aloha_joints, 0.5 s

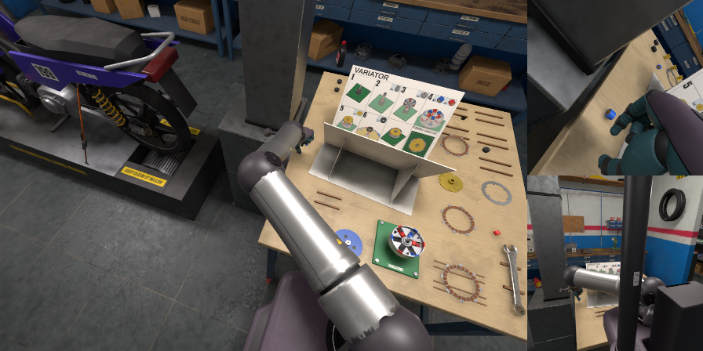R joints -53 89 -51 59 42 22 13, 685 261 65, 1 -23 -97, 100 6 -1, 15, tips 15 26 125, 15 68 125, 6 44 74, -10 40 66, -21 39 59. Torso joints 876. Base. Camera 8 180 907, 50 18 -85, 34 -94 0
[-0.923, 1.556, -0.896, 1.025, 0.732, 0.390, 0.231, 0.16, 0.015, 0.026, 0.125, 0.015, 0.068, 0.125, 0.006, 0.044, 0.074, -0.010, 0.040, 0.066, -0.021, 0.039, 0.059, 0.876, 0.000, 0.000, 0.000]

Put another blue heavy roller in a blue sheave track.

[-0.696, 1.680, -0.953, 0.581, 0.657, 0.535, 0.247, 0.16, 0.015, 0.025, 0.125, 0.015, 0.068, 0.125, 0.006, 0.044, 0.073, -0.010, 0.040, 0.065, -0.021, 0.039, 0.059, 0.876, 0.000, 0.000, 0.000]
